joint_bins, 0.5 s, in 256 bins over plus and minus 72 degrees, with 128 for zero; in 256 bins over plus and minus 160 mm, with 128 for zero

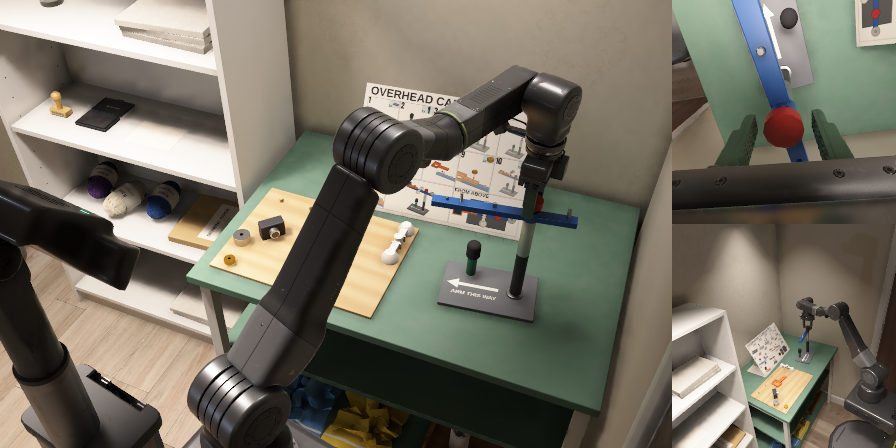R joints 12 50 40 0 89 72, 692 -204 268, 0 0 -100, 100 10 0, 55. Torso joints 415. Camera -343 -483 1143, 60 43 -67, 56 -83 -3

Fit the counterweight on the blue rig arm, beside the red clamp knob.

126 125 121 125 138 123 127 128
